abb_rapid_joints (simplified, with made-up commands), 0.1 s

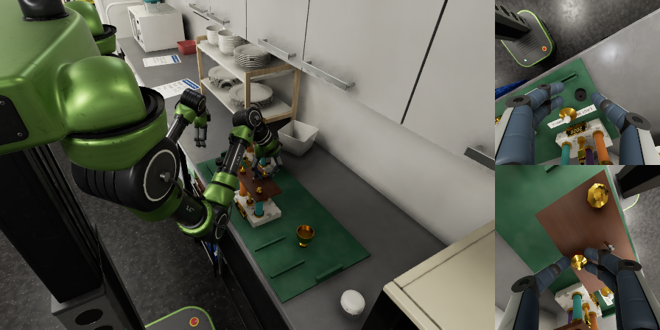R joints -41 24 97 -35 -101 -129, 517 81 1161, -3 0 -100, -92 40 3, 20, tips 0 -19 145, 12 19 146, -12 17 146. L joints 26 -3 130 -19 -91 -156, 403 422 1142, -1 0 -100, 55 84 -1, 39, tips 0 28 145, 12 -28 147, -12 -28 146. Torso joints 827. Base. Camera 82 -623 1856, 36 70 -62, 89 -46 -1
T_ROB_R: MoveAbsJ [-41.1,24.0,97.4,-35.2,-100.7,-128.6], v10, fine, tool0;
T_ROB_R: g_MoveTo 20.4;
T_ROB_R: Set_thumb [0.0,-19.4,144.9];
T_ROB_R: Set_index [11.5,18.7,146.5];
T_ROB_R: Set_middle [-11.5,17.4,146.5];
T_ROB_L: MoveAbsJ [26.4,-3.0,129.7,-19.1,-90.9,-156.1], v10, fine, tool0;
T_ROB_L: g_MoveTo 38.7;
T_ROB_L: Set_thumb [0.0,28.3,145.1];
T_ROB_L: Set_index [11.5,-27.5,146.5];
T_ROB_L: Set_middle [-11.5,-27.5,146.4];
Set_torso [827.3];
Set_base [0.0,0.0,0.0];

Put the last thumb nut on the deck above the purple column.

T_ROB_R: MoveAbsJ [-39.4,20.2,103.2,-23.2,-89.9,-149.6], v500, fine, tool0;
T_ROB_R: g_MoveTo 28.5;
T_ROB_R: Set_thumb [0.0,-23.4,145.0];
T_ROB_R: Set_index [11.5,23.1,146.6];
T_ROB_R: Set_middle [-11.5,22.4,146.5];
T_ROB_L: g_MoveTo 39.0;
T_ROB_L: Set_thumb [0.0,28.4,145.0];
T_ROB_L: Set_index [11.5,-27.7,146.4];
T_ROB_L: Set_middle [-11.5,-27.5,146.1];
